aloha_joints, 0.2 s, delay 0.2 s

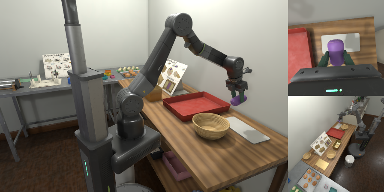R joints 26 42 73 -2 45 -1, 601 -337 198, 29 -17 -94, -41 -91 4, 45. Torso joints 509. Base. Camera -434 -629 615, 63 67 -39, 72 -69 -1
[0.445, 0.729, 1.273, -0.035, 0.794, -0.010, 0.41, 0.509, 0.000, 0.000, 0.000]

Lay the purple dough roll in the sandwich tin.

[0.314, 0.524, 1.499, -0.113, 0.554, 0.175, 0.40, 0.509, 0.000, 0.000, 0.000]
